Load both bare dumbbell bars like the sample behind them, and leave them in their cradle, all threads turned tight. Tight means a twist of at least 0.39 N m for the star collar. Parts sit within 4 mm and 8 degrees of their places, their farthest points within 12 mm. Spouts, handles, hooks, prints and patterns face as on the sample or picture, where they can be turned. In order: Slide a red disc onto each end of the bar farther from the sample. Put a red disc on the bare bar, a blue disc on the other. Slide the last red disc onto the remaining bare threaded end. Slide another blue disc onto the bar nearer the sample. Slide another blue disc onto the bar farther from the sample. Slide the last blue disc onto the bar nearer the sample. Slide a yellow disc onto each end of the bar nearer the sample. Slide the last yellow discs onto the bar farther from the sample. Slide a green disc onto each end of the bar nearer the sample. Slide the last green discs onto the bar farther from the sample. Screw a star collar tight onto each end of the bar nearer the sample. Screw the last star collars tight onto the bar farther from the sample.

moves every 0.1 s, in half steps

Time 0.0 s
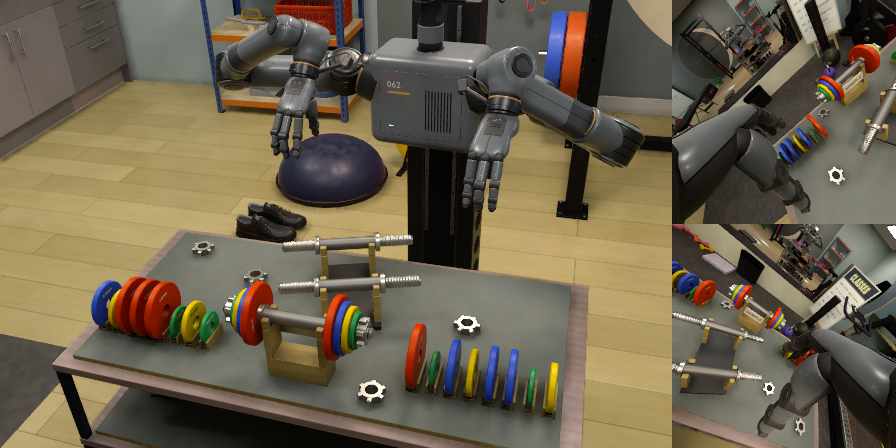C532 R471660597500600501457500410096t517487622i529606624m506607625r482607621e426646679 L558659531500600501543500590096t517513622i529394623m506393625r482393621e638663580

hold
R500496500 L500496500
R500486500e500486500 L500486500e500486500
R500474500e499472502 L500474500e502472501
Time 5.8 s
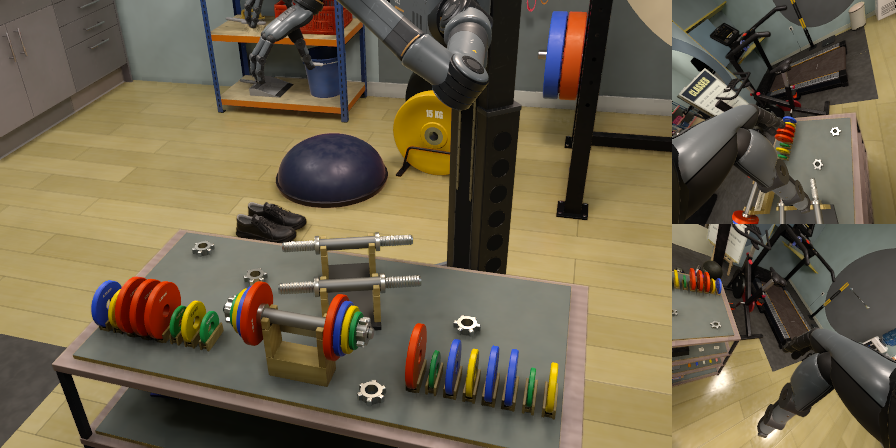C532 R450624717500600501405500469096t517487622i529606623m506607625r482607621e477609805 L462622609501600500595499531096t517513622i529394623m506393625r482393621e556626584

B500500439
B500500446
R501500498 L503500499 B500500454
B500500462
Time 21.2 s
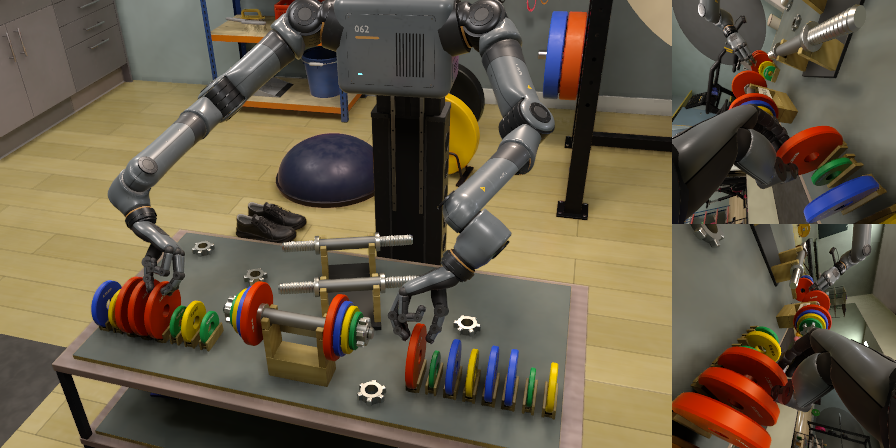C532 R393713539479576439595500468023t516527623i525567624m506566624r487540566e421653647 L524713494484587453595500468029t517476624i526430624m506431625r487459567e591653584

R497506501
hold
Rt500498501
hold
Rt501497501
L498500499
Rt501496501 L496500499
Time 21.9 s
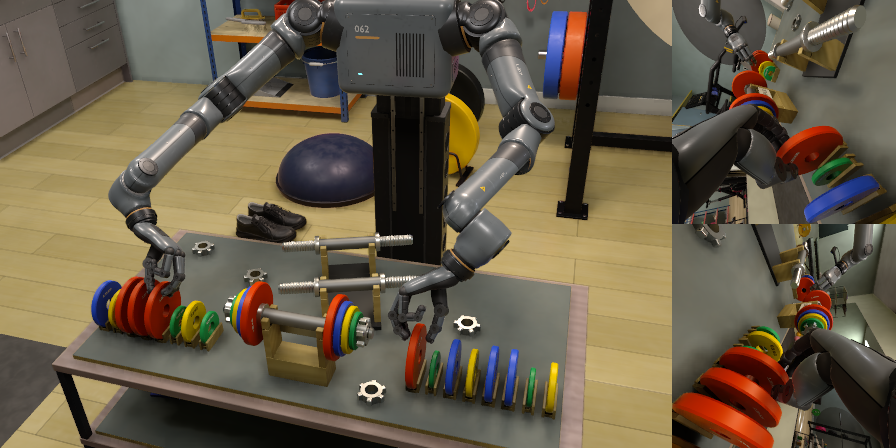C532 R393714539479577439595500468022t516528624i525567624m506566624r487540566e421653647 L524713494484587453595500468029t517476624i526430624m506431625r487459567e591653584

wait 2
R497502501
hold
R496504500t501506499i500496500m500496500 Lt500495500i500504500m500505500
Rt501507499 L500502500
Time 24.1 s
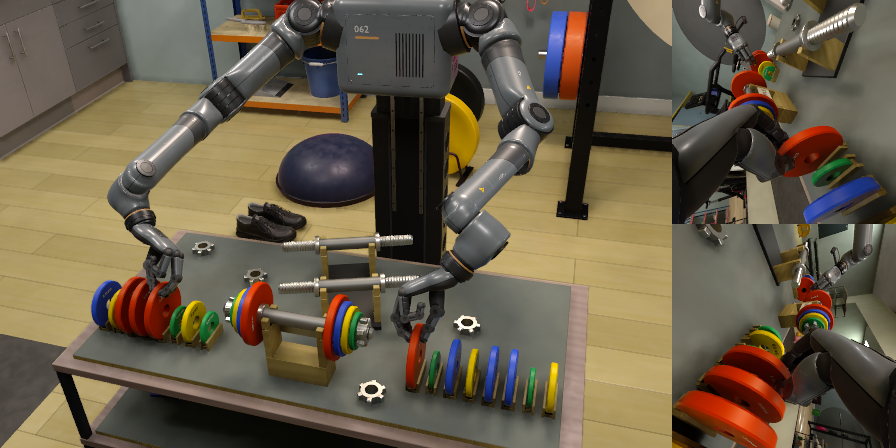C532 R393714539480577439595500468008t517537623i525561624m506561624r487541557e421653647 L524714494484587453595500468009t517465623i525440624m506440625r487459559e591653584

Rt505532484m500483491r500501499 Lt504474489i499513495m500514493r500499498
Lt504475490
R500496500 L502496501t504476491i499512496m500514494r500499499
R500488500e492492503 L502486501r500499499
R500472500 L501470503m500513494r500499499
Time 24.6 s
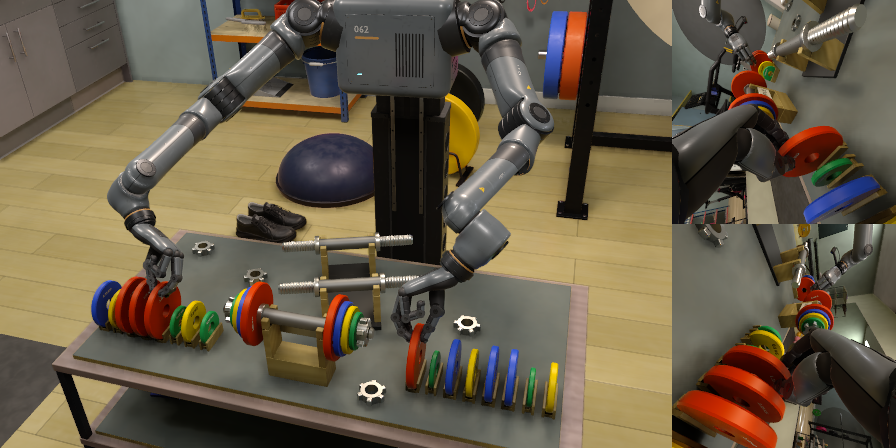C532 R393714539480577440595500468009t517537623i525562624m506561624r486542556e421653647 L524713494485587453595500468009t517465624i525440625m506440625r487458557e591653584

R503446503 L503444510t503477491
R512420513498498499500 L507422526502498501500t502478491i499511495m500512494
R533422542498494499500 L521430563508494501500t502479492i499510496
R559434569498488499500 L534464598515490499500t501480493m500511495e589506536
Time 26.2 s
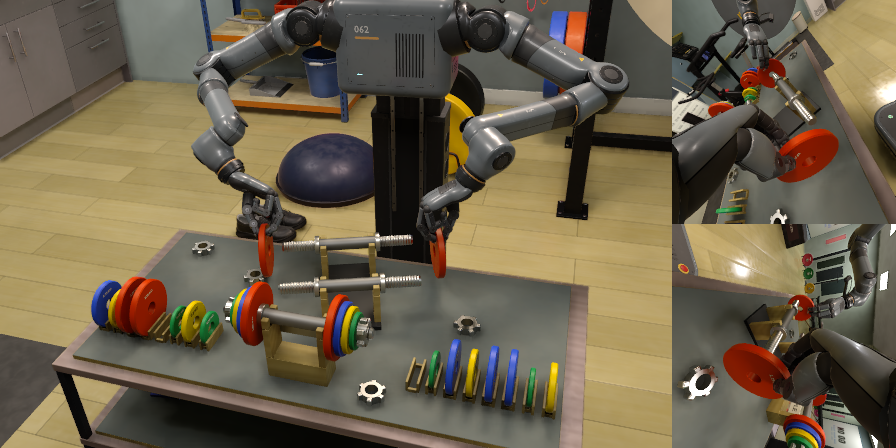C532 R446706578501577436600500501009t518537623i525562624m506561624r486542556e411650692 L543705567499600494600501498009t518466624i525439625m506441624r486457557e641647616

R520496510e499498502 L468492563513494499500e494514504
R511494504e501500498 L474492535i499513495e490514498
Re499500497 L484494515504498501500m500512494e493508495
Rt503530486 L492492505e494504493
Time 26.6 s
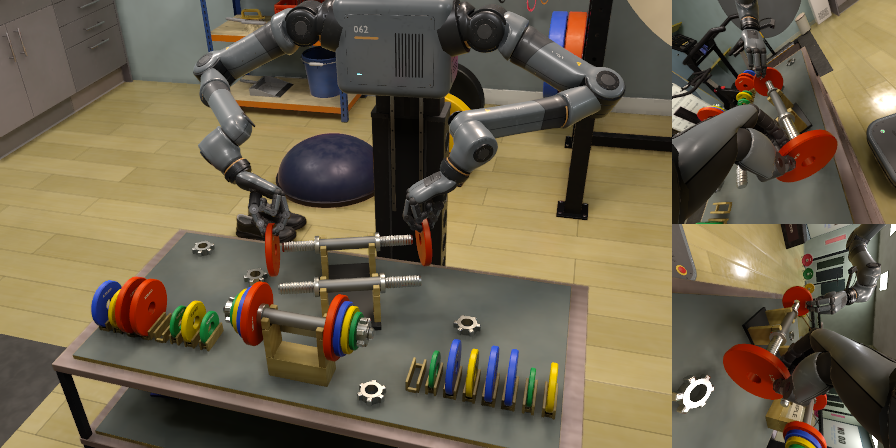C532 R448706579501577436600500501009t518537623i525562624m506561624r486542556e411651693 L537705577500600500600500502009t517466624i525439625m506441624r486457557e639650617

R502492505498498499500 Le497502497
hold
R500492506500500500500 L500492504
hold
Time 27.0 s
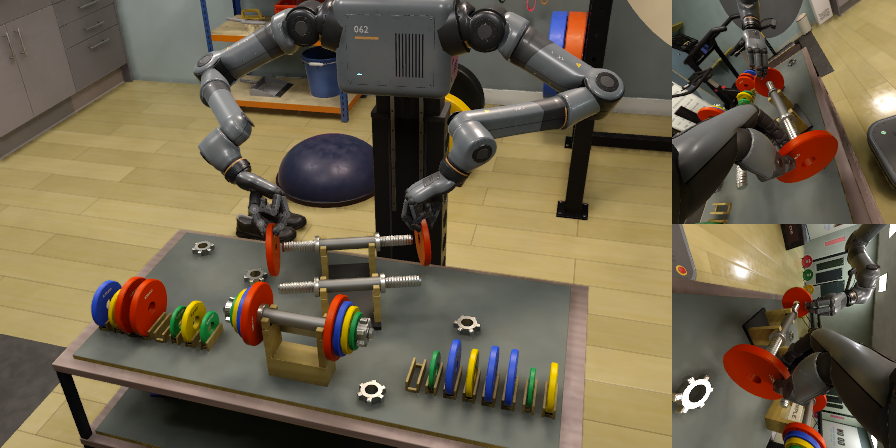C532 R449706579501577436600500502009t518536623i525562624m506561624r486542556e411651693 L536705577500600500600500502009t517466624i525439625m506441624r486457557e639651617

L501492503500500500500
hold
R503492503 L500490504500502500500
R508490501498496499500 L493488502499508502500
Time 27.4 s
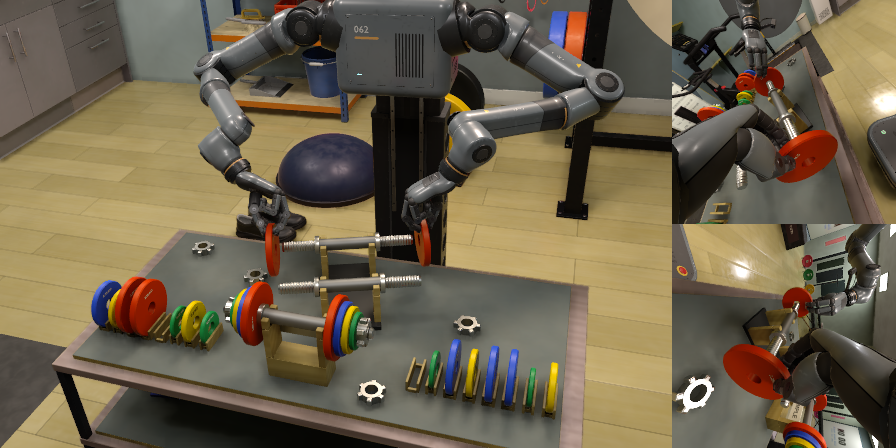C532 R449706579501577436600500502009t518536623i525562624m506561624r486542556e411651693 L536705577500600500600500501009t517466624i525439625m506441624r486457557e639651617

R515486501500492500500t502529486i499483493 L485486499501512503500
R518488503499494502500 L482488497501510503500
R522490504 L478490500
R524492505 L473490505
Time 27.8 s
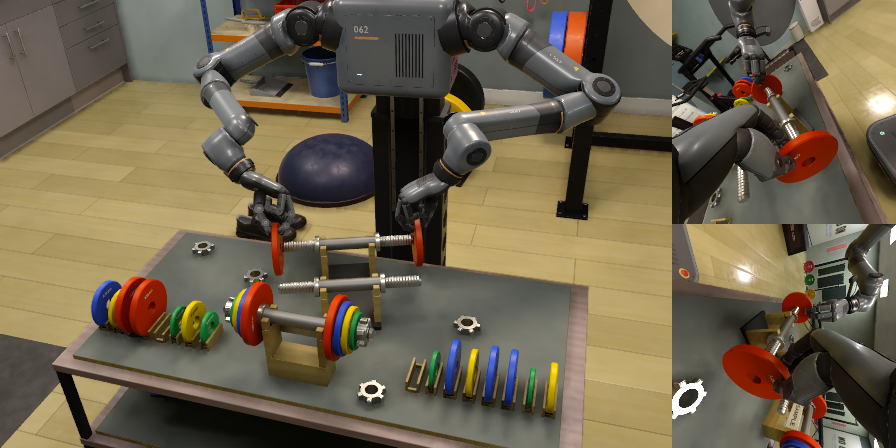C532 R452706578503577436600501506009t517536623i525562624m506561624r486542556e411651691 L532704576499600500600501495009t517466624i525439625m506441624r486457557e636653613

R524490505 L466488504
R523492507 L458490503
R521494506 L452492501
R511494504 L451492501
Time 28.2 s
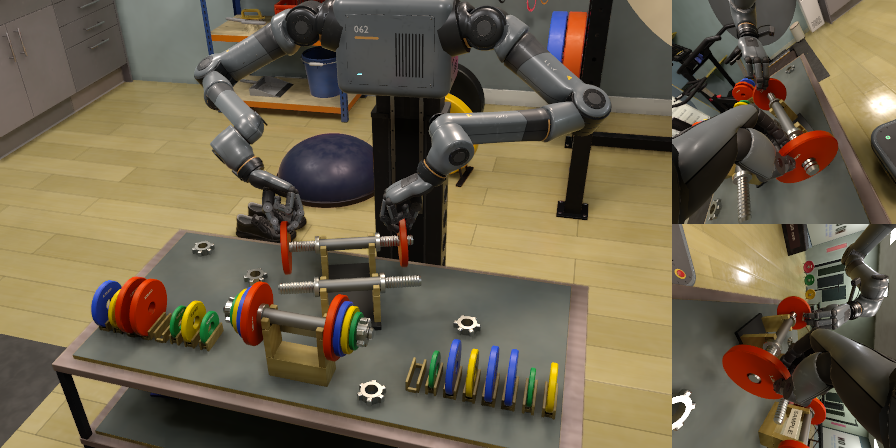C532 R457705579503577436600501506009t517536623i525562624m506561624r486542556e412652690 L523704576499600500600501495009t517466624i525440625m506441624r486457557e629658609

L452490501
L464490504
L475492503
L488492504
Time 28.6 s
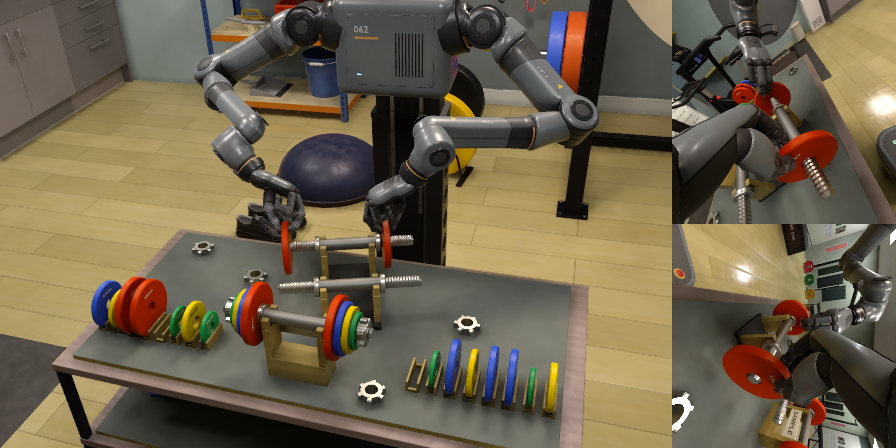C532 R457705579503577436600500506009t517536623i525562624m506561624r486542556e412652690 L515705576499600500600501495009t517466624i525440625m506441624r486457557e622661605

hold
hold
hold
R506492502
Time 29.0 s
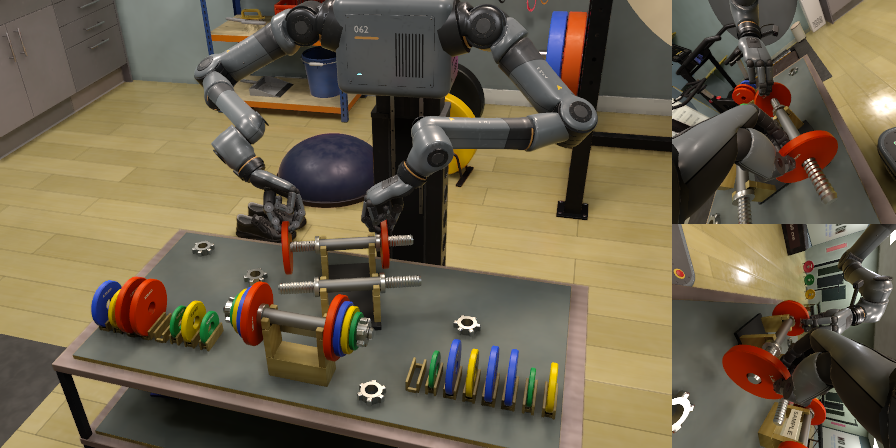C532 R457705579503577436600500506009t517536623i525562624m506561624r486542556e412652690 L514704576499600500600501495009t517466624i525440625m506441624r486457557e622661605

R513492500
R529492502
R542492503
R550494504
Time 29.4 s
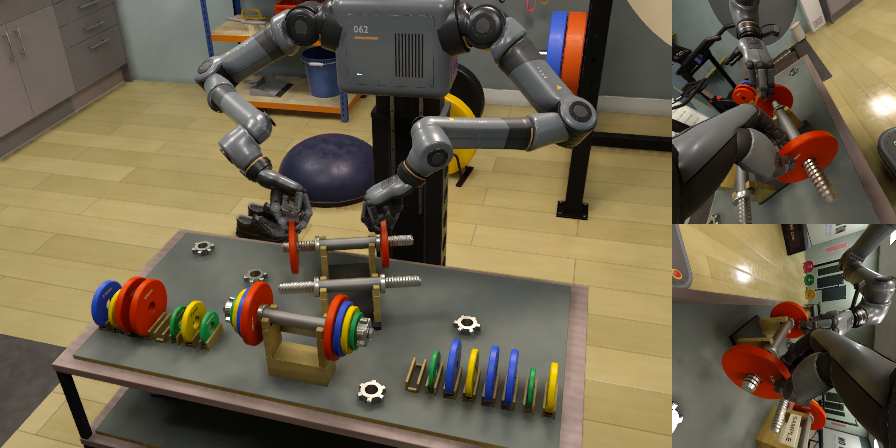C532 R463705578503577436600500506009t517536623i525562624m506561624r486542556e412654689 L514704576499600500600501495009t517466624i525440625m506441624r486457557e622661605

R547494505
R538494506
R526494504
hold
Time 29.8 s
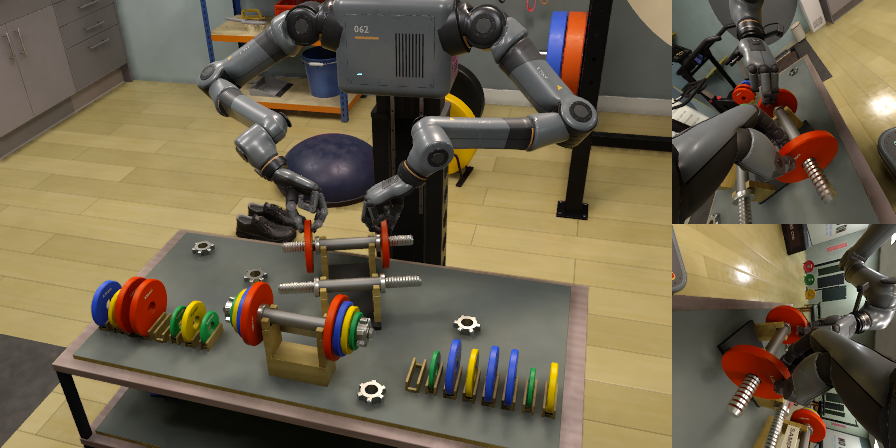C532 R471705579503577436600501506009t517536623i525561624m506561624r486542556e414657687 L514704576498600500600502495009t517466624i525440625m506441624r486457557e622661605

R505494504
hold
hold
R502502501t501516494i499491497m500491496 L501502503t500487496i500507498m500506498
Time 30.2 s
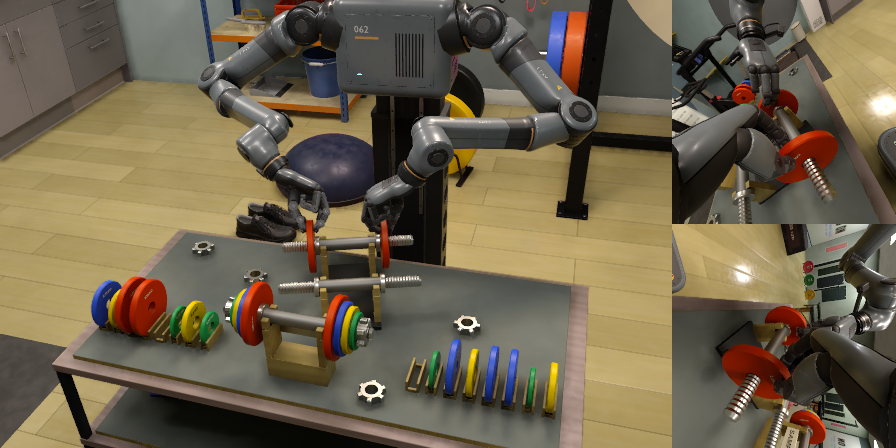C532 R471705578503577436600500506009t517536623i525562624m506561624r486542556e414657687 L514704576498600500600502495009t517466624i525440625m506441624r486457557e622661605

R500504500t500499500i500499500m500499500 Lt500499500i500501500m500501500
Ri500501500m500501500 Lt500501500i500499500m500499500
Rt500499500i500502500m500502500 Lt500501500i500498500m500498500
Rt500499500i500502500m500502500 Lt500501499i500498499m500498499
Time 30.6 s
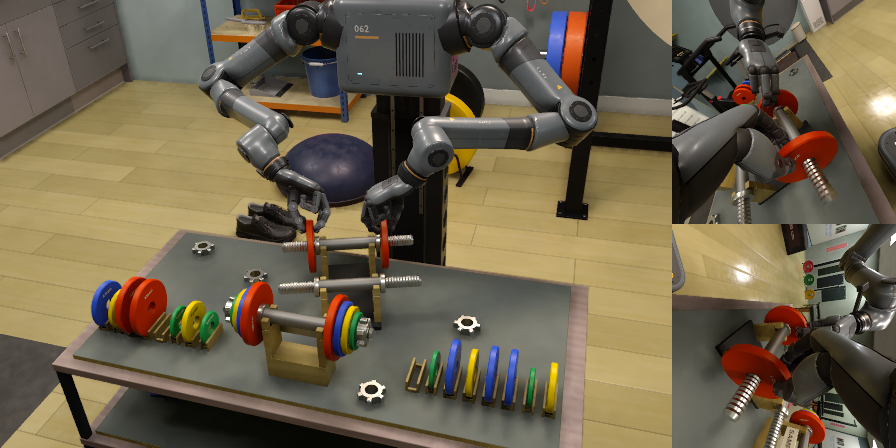C532 R471706578503576435600500506014t517533623i525563624m506563625r486542556e414657687 L514705576498600500600502495014t517469624i525438625m506439625r486457557e622661605

Rt500498500i500503500m500503500 L502502501t500502500i500497500m500497500
Rt500491500i501507500m500507500r500499504 Lt500508499i501492500m500492500r500501504
Rm500505500r500498506 Li501494500r500502506
Ri500503500r500498507 Lt500505500r500502507
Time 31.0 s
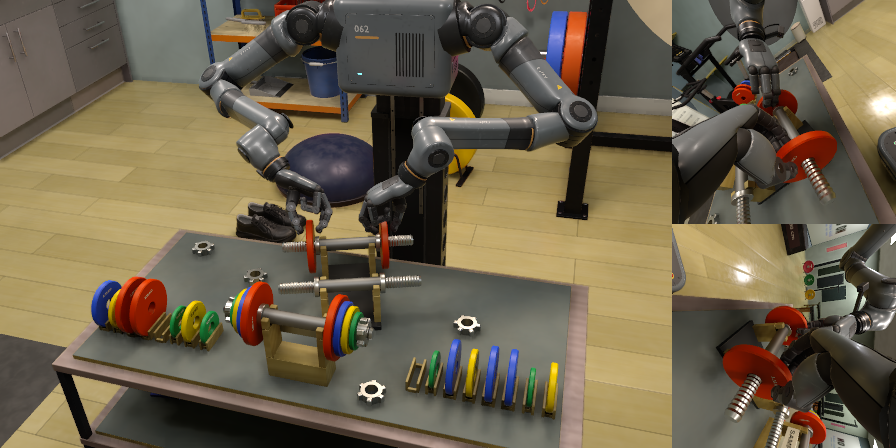C532 R471706579503576436600500506028t516526623i526570624m506569625r487541561e414657687 L514705576498600500600502495028t517475623i526431624m506431624r487459561e622662605

Rr500499506 L502502501r500501505
Rr500500504 Lr500500504
hold
Rr500500501
hold
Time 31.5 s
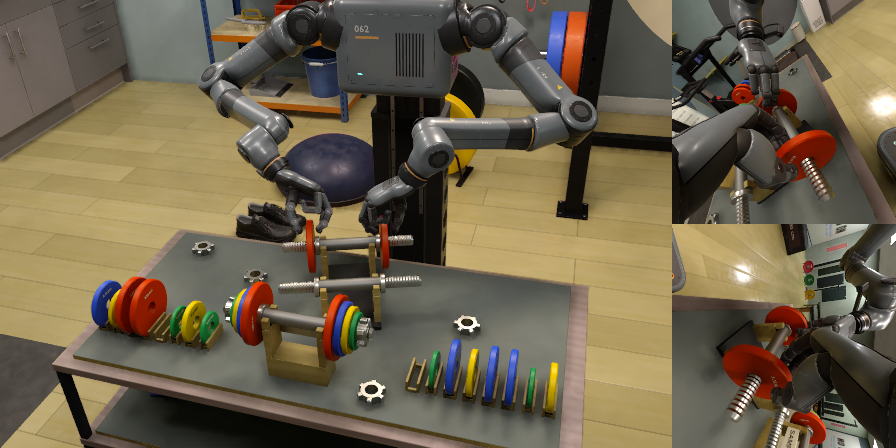C532 R471706579503576436600500506029t516524623i526570624m506569625r487540566e414657687 L515705576498600500600502495029t517476624i526431624m506431624r487459566e622662605

R500492500m500499499 L500492500t500498500i500499500
R502478501t501506499i500497500m500496499 L500478500t501492499i500502500m500503500
R500462500t500501500i500499500m500498500 L500462500t500498500i500501500m500502500
R496446499t501504500i500498500m500498500 L501446498t500496499i500501500
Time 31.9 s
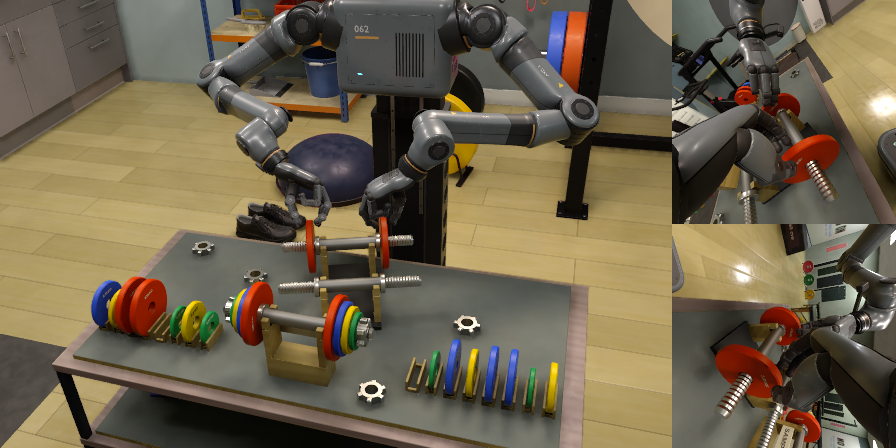C532 R471700578503576435600500506024t517527623i525568624m506567624r487540566e413655687 L515699576498600500600502495023t517472623i525432624m506433624r487459566e622660604

R476454491500502500500t501513497i499493498m500494498r500500498 L510454478496502500500t500502500i500501500
R442480478498506499500t500501500i500499500m500499500r500500501 L525480450487504501500
R418502467496510500500t500496501m500502501r500500501 L538502427480506503500i500501500
R408512461494512500500 L543514414474508505500
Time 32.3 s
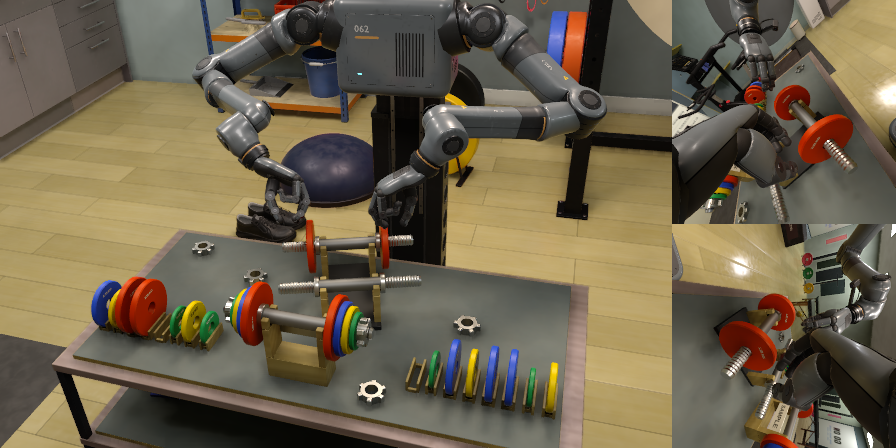C532 R457696573500575434600501500020t517529623i525566624m506566624r487540567e411651687 L521696563496599488600503491024t517473623i525433624m506433624r487459566e625656603

R404512460494514500500 L545516410474508505500
R404512460493514502500 L547516411475506503500
R402512461493512502500 L547516411475506503500
R402512461496512500500 L547518411474508505500
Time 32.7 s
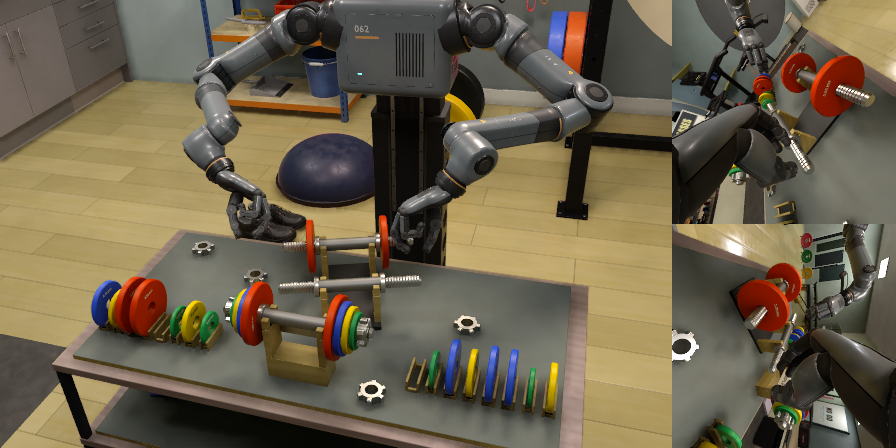C532 R436699564493572431600500491023t517527623i525567624m506567625r487540567e411652685 L531699543492595470599504485024t517473623i525433624m506433624r487459566e629653604

R404512460496514500500 L545518410474508505500
R404514460493514502500e502506471 L545516408473508503500
R404512460493512502500 L545516410473508503500
R402510459495512502500 L544518412474506505500
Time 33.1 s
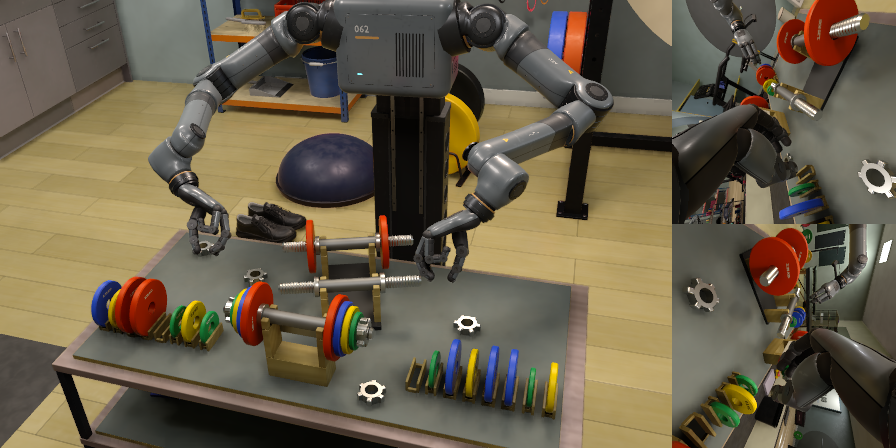C532 R414702555486569429598500481023t517527623i525567624m506567625r487540567e412654679 L540703522486587453598504478024t517473623i525433624m506433624r487459566e628652603

R404512460495514502500 L545516410474506505500
R404512460493514502500 L547516409473508503500
R406512460493514502500 L547518411473508503500
R410514462493514502500 L547518411474508505500
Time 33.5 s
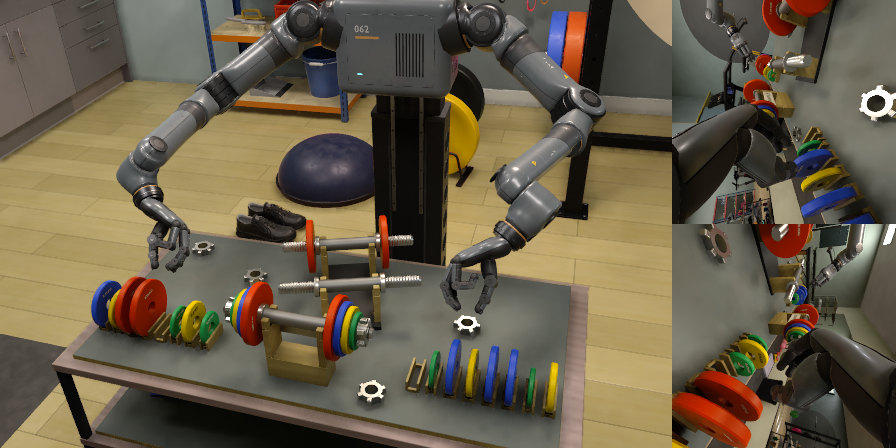C532 R393705547479565427596500472023t517527623i525567624m506567625r487540567e415656667 L550707502480576438596502473024t517473623i525433624m506433624r487459566e623654600

R429518467496510500500 L544518412474508505500
R456518475 L540520417473508503500
R478514483 L530522432480504501500
L516520457491502501500
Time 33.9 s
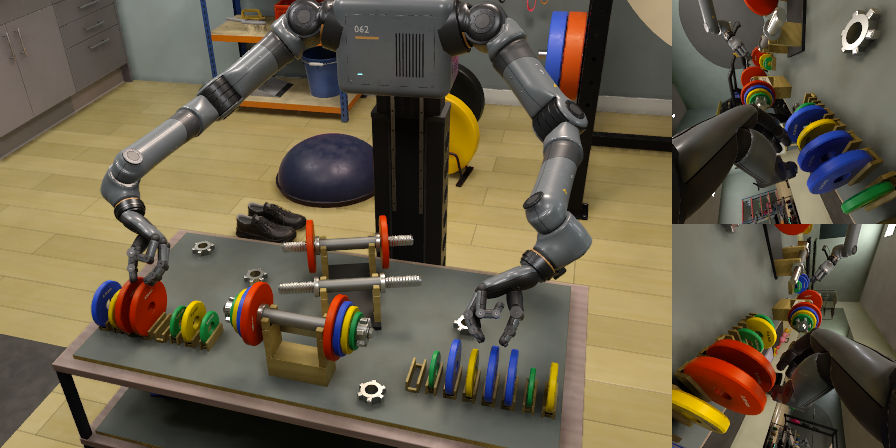C532 R385708542477564427595499469023t517527623i525567624m506567625r487540567e418655654 L558711485475565428595501468024t517473623i525433624m506433624r487459566e612657594

L506514479
L501504492
hold
hold
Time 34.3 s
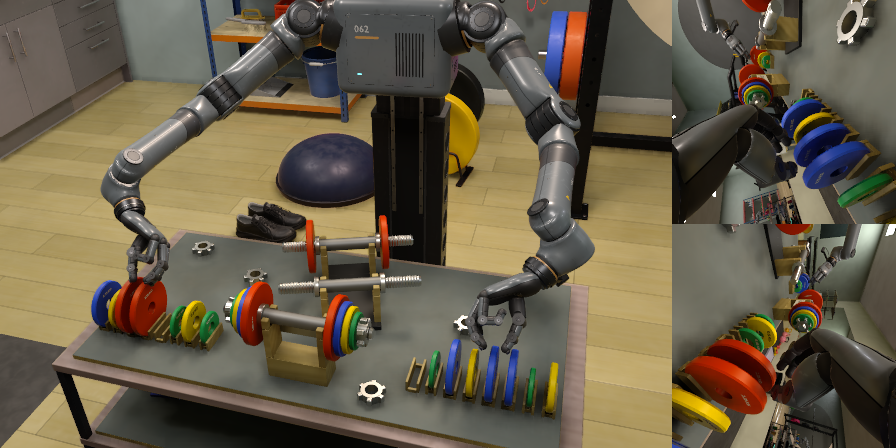C532 R385708542476564427595499469023t517527623i525567624m506567625r487540567e418655654 L558712483475565428595500468024t517473623i525433624m506433624r487459566e607656591

hold
R500506500 L503512499
R502514501 L501524498
R503520499 L498528499
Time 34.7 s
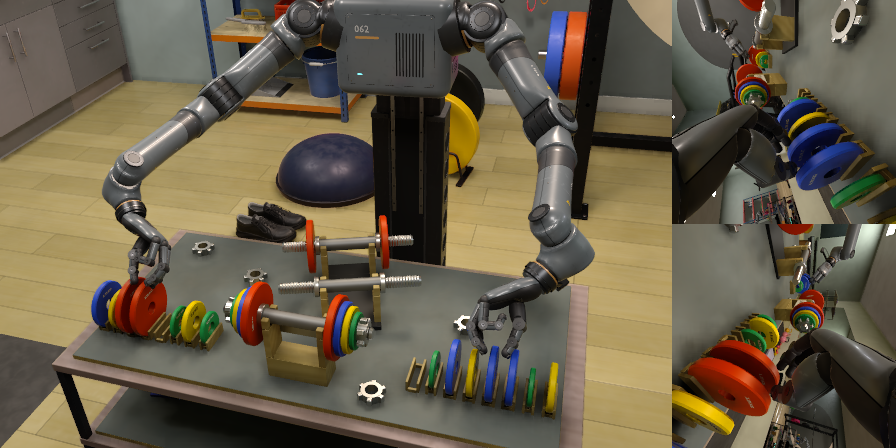C532 R385710542476564427595499469023t517527623i525567624m506567625r487540567e419655654 L558715483475564428595500468024t517473623i525433624m506433624r487459566e606657591

R503522499 L500526500
R500520500 L502518501
R500516500t500499500
R500514500t500498501 L501508498500500500500
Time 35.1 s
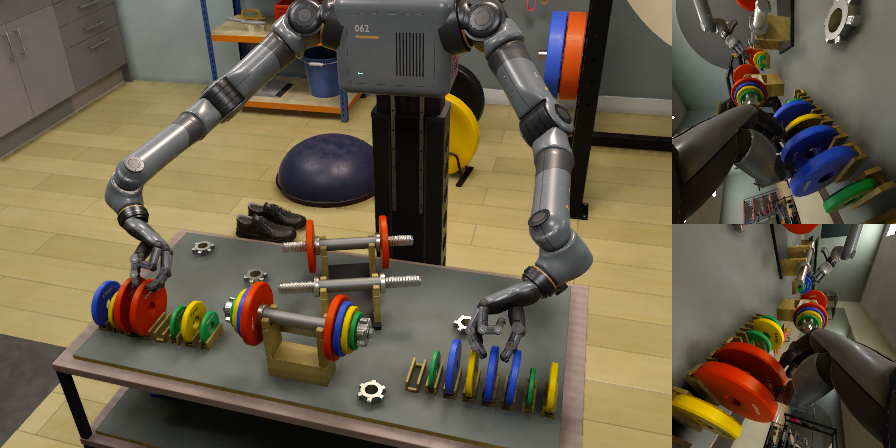C532 R385713542476564427595500469022t515528623i525567624m506567625r487540567e420656652 L558717483475564427595500468023t516472623i525433624m506433624r487459566e604657590

Rt502497501
Lt502502501i500500501
Rt503497501
Rt503497500 Lt502503501
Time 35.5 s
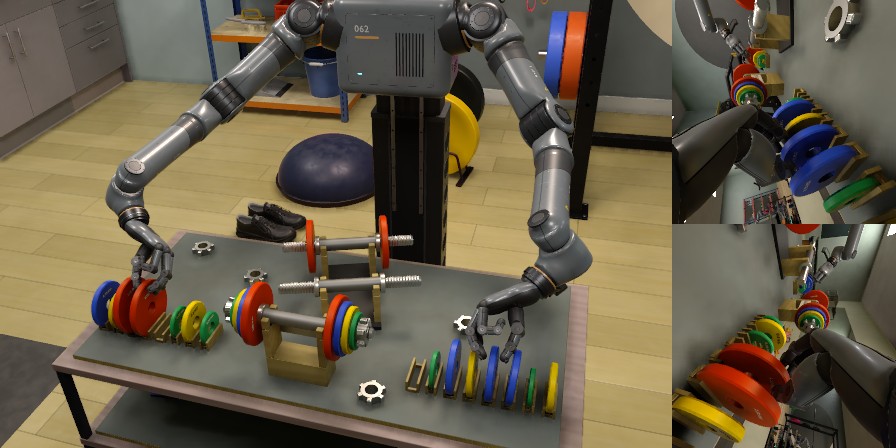C532 R385714542476564427595500469022t516528624i525567624m506567625r487540567e420656652 L558717483476564427595500468022t516472623i525433625m506433624r487459566e604657590

Rt501502500i500498500m500497500 L503506499t501499501i500504500m500502500
R496502500t500505500i500496500m500495500 L503508499t501496500i499507499m500505500
R494504500t500504500m500495500 Lt501495500i499507499
Rt500504500i500496500m500495500 L500506500t501495500i499506500m500505500
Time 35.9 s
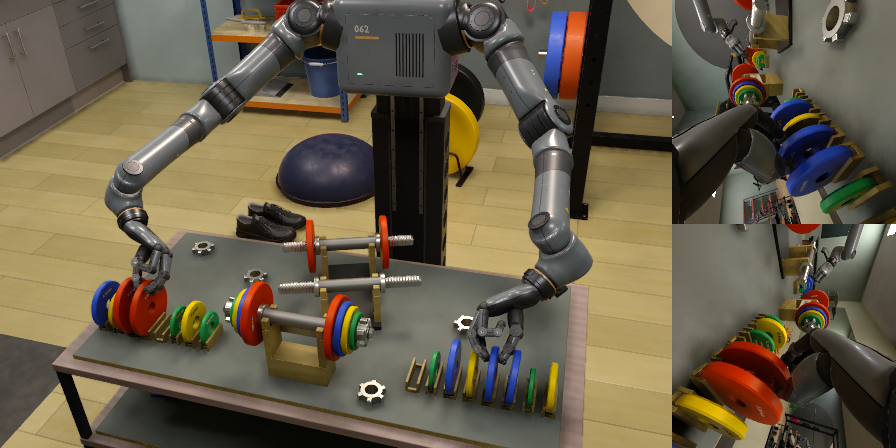C532 R385714542476564427595500469013t517533623i525563624m506562625r487540567e420656651 L558719482475564427595500468012t517467624i525440625m506437624r487459566e603657590

Rt500503500i500496500m500499500 Lt500496500i500499500m500505500
Rt500498500i500496500 Lt500501500i500499500m500505500
Rt501506498i500497499m500495498 Lt500499500i500503500m500501500
Rt503521492i499490496m500488495r500500497 Lt502484494i499510497m500506496r500500499
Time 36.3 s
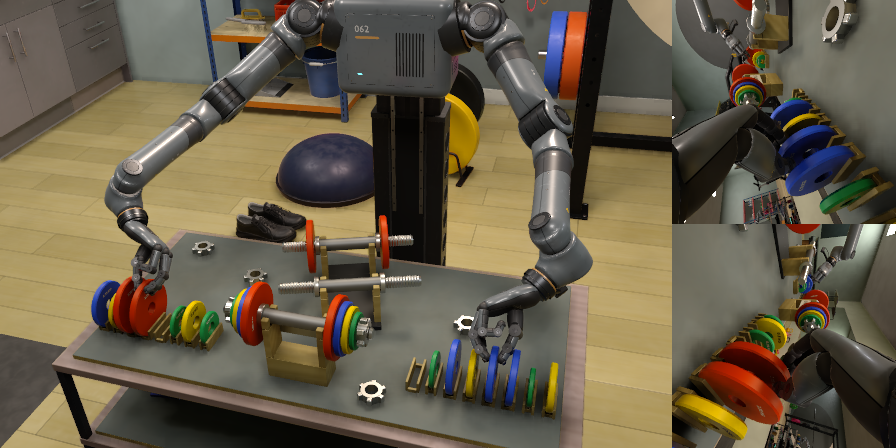C532 R385714542476564427595500469011t517534623i525561625m506561625r487540567e420656651 L558719483475564427595500468010t516467624i525440625m506440625r487459566e603658590

Rt505534484i499484493m500482491 Lt504469487i499517494m500512493r500500497
Rt505537481i499482492m500481490r500500497 Lt506461479i498521490m500518490
Rm500481490r500500497 Lm500517491r500500497
Ri499482492r500500497 L500498500i498521490r500500497
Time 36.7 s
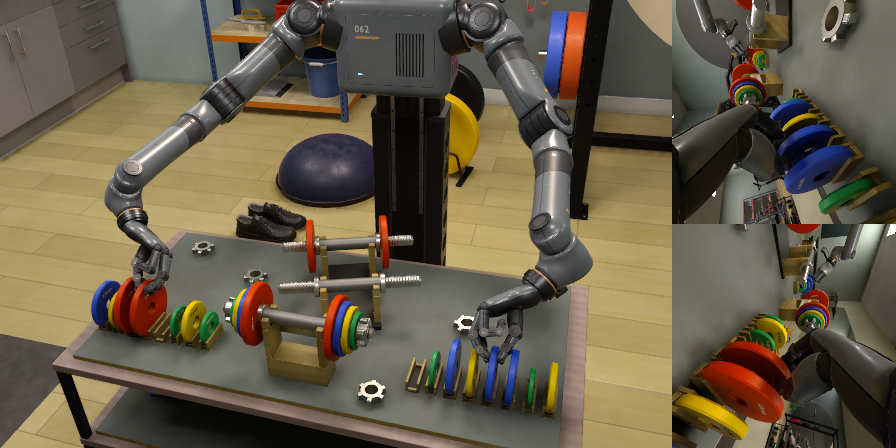C532 R385715542476564427595500469008t516536623i525561624m506561624r487540562e420656651 L558719483475564428595500468006t516464623i525441625m506441624r487459563e603658590

Rt506535482r500500497 Lt507463480
Rt506534483i499482493r500500497 Lm500518491r500500497
Rt506533483i499483493m500482491
R500494500t505532484r500501498 L500492500r500499497
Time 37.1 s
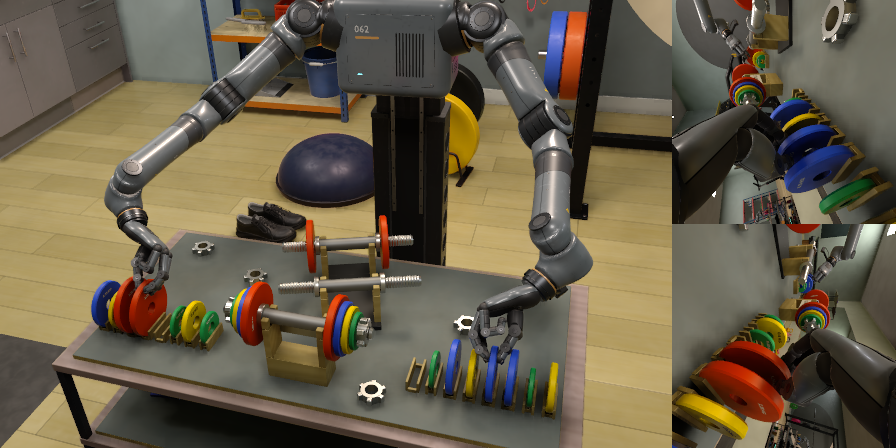C532 R385714542476564427595500469008t516536623i525561624m506561624r487540559e420656651 L558719483475564428595500468006t516463623i525441625m506441624r487459559e603658590

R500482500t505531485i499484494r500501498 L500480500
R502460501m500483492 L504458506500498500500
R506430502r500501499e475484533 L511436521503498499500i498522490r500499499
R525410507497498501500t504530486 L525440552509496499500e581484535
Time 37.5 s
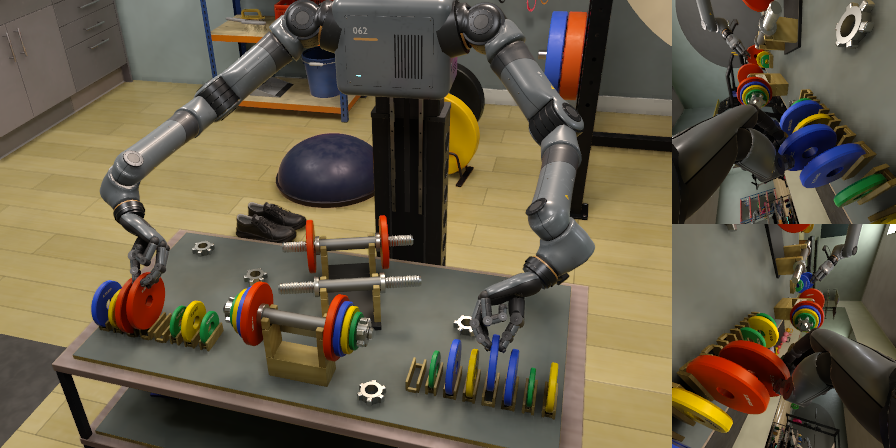C532 R385707541476565428595500469009t517536623i525561624m506561625r487542557e418655655 L559711485477567429595500469006t517464623i525441625m506441624r487458557e610657593

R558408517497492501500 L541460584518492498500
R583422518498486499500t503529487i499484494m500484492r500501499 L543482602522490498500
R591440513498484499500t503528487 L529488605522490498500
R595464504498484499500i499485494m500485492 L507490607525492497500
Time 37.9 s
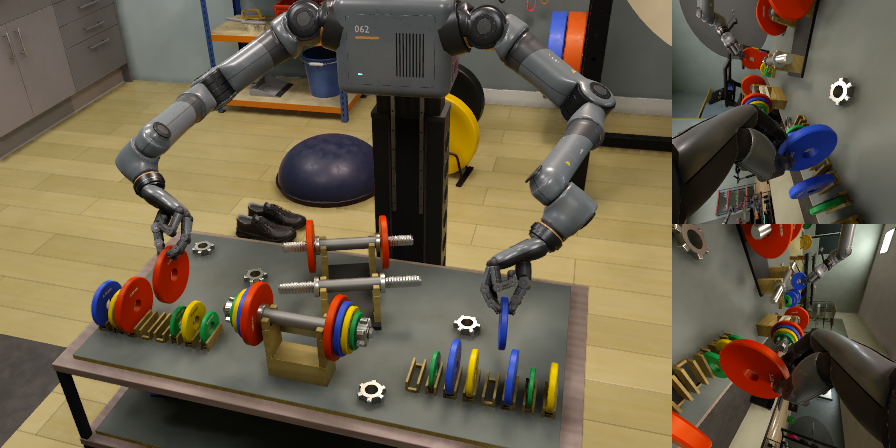C532 R402693543483565426598500478009t518536623i525561625m506560625r486543556e413653665 L567708507484578440597502477006t517464623i525441625m506441624r486458557e630653606

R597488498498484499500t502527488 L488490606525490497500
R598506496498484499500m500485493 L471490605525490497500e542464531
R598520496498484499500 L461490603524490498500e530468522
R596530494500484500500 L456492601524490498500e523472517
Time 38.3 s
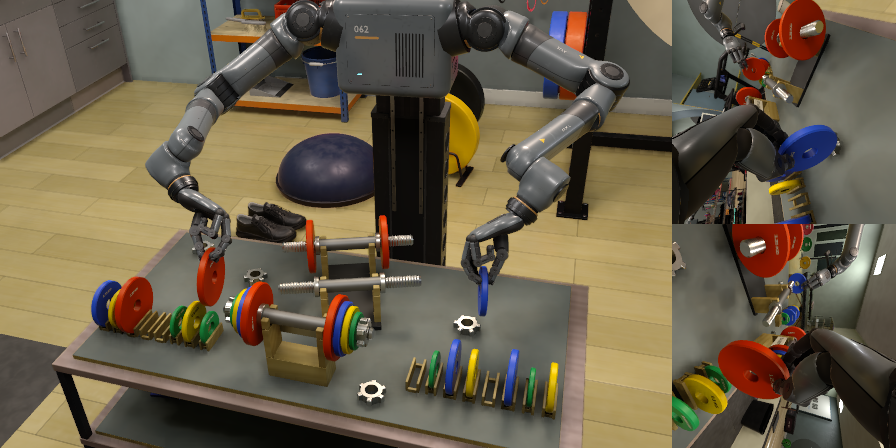C532 R424697542492565424599500490009t518536623i525561624m506560625r486543556e415656666 L560708530490589455599503485006t517464623i525441625m506441624r486458557e640645614

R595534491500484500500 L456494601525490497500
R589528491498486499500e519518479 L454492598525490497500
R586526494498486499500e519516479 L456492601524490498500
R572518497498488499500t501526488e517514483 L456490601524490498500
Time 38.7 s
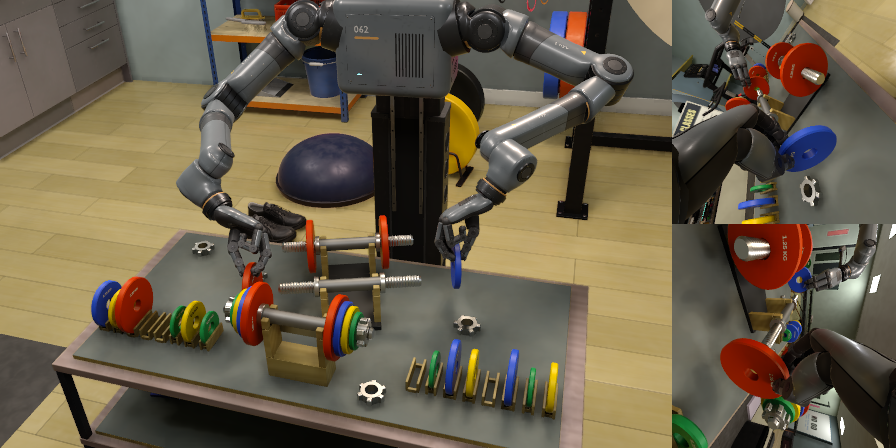C532 R443706539501565424600500501009t518536623i525561624m506560625r486543556e420661661 L550708551496596471600502493006t517464623i525441625m506441624r486458557e643642617

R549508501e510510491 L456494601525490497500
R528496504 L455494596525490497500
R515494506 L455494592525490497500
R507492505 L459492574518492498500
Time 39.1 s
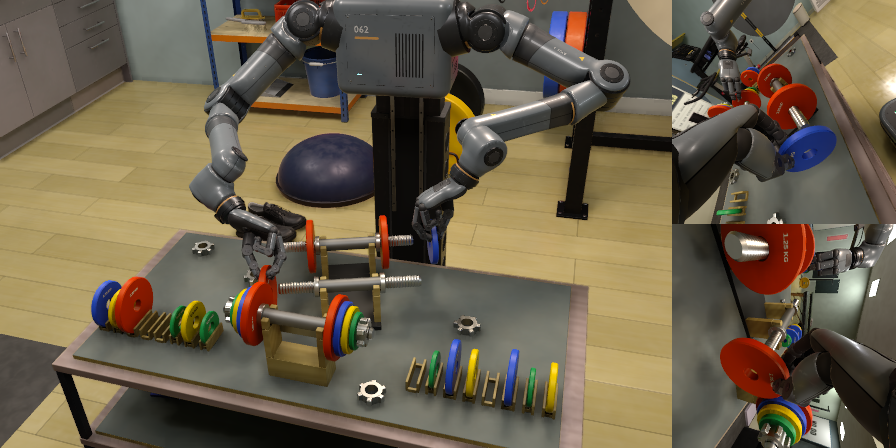C532 R449707538502564424600500502009t518536623i525561624m506560625r486543556e421662660 L540707572500599488600500500006t517464623i525441625m506441624r486458557e642646618

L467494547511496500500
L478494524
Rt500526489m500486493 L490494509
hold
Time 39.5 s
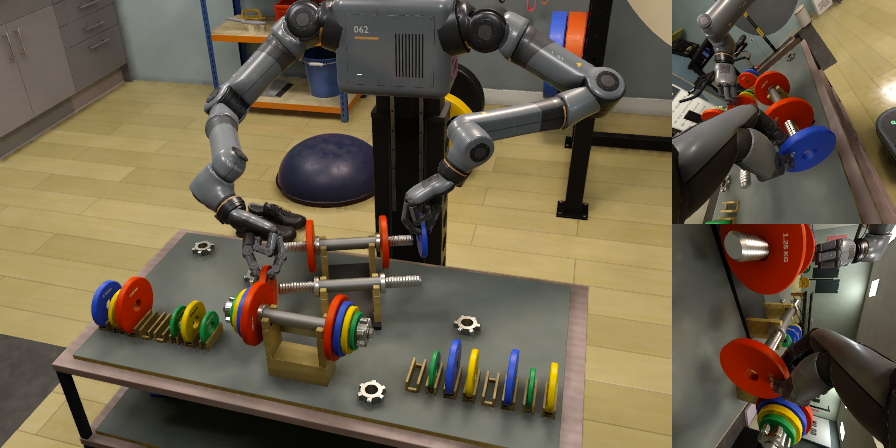C532 R449707538502564424600499502009t518536623i525561624m506560625r486543556e421662660 L536707576500600491600500502006t516464623i525441625m506441624r486458557e640650618

hold
hold
hold
hold
